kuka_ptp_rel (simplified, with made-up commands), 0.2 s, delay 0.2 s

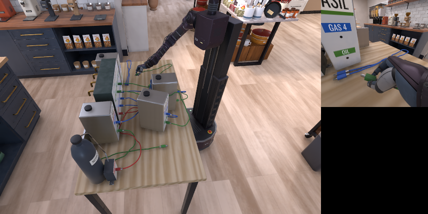R joints 14 41 -41 89 -13 -60 138, 519 -302 913, 60 18 -78, 29 -96 1, 4, tips 13 27 104, 13 50 105, 6 37 54, -8 34 49, -18 33 44. Torso joints 851. Base. Camera 947 964 1830, -32 -62 -71, -88 47 0

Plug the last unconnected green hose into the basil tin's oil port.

PTP_REL {A1 0.59, A2 -0.37, A3 0.38, A4 -0.38, A5 1.54, A6 -0.52, A7 -0.33}
GRIP(0.0)
